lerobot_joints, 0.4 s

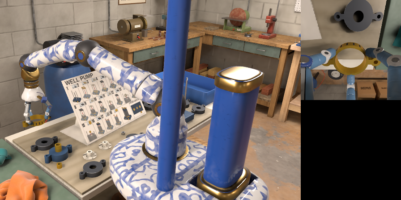R joints -12 64 1 49 -1 67 -47, 677 135 111, 0 -1 -100, 50 86 0, 68, tips 0 -42 146, 36 20 146, -36 21 146. Torso joints 577. Base. Camera -469 722 737, 59 -70 -40, -75 -66 4
{"j1.pos": -12.3, "j2.pos": 63.9, "j3.pos": 0.5, "j4.pos": 48.6, "j5.pos": -1.0, "j6.pos": 67.5, "j7.pos": -47.0, "grip.pos": 48, "thumb_x.pos": 0.0, "thumb_y.pos": -42.4, "thumb_z.pos": 146.1, "index_x.pos": 36.2, "index_y.pos": 20.1, "index_z.pos": 146.1, "middle_x.pos": -36.4, "middle_y.pos": 21.0, "middle_z.pos": 146.2, "t1.pos": 577.0, "forward.pos": 0.0, "left.pos": 0.0, "turn_left.pos": 0.0}

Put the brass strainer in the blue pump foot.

{"j1.pos": -12.1, "j2.pos": 53.6, "j3.pos": 0.9, "j4.pos": 47.4, "j5.pos": -1.2, "j6.pos": 79.1, "j7.pos": -47.0, "grip.pos": 37, "thumb_x.pos": 0.0, "thumb_y.pos": -31.7, "thumb_z.pos": 143.6, "index_x.pos": 21.1, "index_y.pos": 11.7, "index_z.pos": 141.6, "middle_x.pos": -20.8, "middle_y.pos": 12.1, "middle_z.pos": 141.7, "t1.pos": 577.1, "forward.pos": 0.0, "left.pos": 0.0, "turn_left.pos": 0.0}
